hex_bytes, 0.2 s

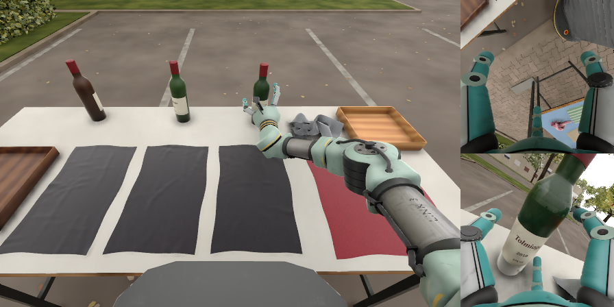R 127 443 720, 0 0 100, 100 0 0, 126, tips 0 -71 147, 61 35 147, -61 35 147. L -502 189 -45, 0 100 0, 100 0 0, 142, tips 0 82 147, 71 -41 147, -71 -41 147. Base. Head 0 45. Camera 1361, 0 71 71, 100 0 0

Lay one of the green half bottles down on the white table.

8037FE8258008008001CD800800800800800800800800800800800800800800800000800800800800800800800800800800800800800800
